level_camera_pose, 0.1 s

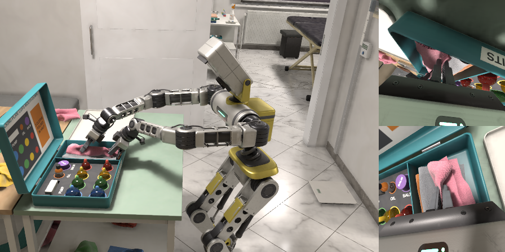R -461 904 1572, -59 79 -18, -1 22 98, 6. L -325 901 1557, -62 77 16, 0 21 -98, 5. Base. Camera 955, 2 43 90, 100 -5 0
R385726643441579482499522598006 L419725639438577516500521402005 B500500500

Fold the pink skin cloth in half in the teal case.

R384725641442579482499522598005 L419725638438577516500521402004
